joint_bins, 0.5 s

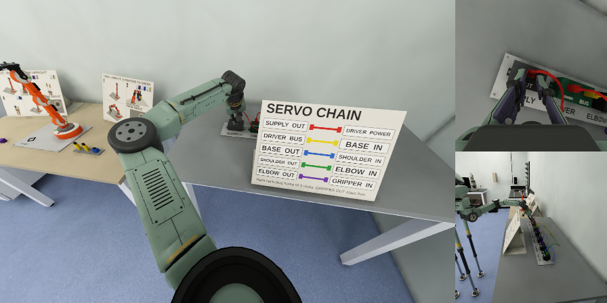R joints -50 102 88 86 -86 -68 -56, 910 49 76, 49 -5 -87, 25 -95 19, 19. Torso joints 619. Base. Camera 237 10 502, 71 9 -70, 12 -99 0

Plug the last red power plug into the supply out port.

123 136 124 134 120 125 127 53 128 128 128 128
